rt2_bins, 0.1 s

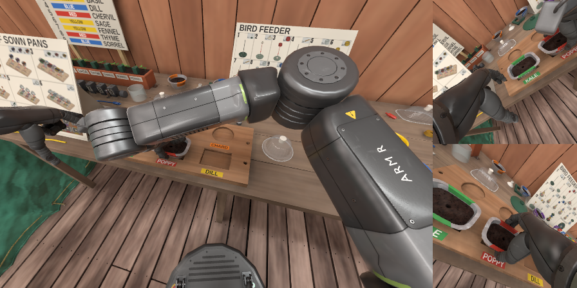R 458 123 43, 9 -3 -100, 95 -30 10, 58, tips 16 12 124, 24 87 125, 7 83 125, -10 42 56, -22 42 51. L 428 357 104, 3 -2 -100, -95 29 -4, 88, tips 15 5 124, 24 -98 125, 6 -98 125, -10 -40 66, -22 -39 60. Base. Camera 175 -1 395, 63 -4 -77, -4 -100 1

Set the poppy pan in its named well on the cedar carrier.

0 128 128 127 128 128 128 98 128 124 128 128 131 128 128 131 128 128 128 128 128 128 128 128 128 128 128 128 128 22 128 128 128 128 128 128 128 128 128 128 128 128 128 128 128 128 128 128
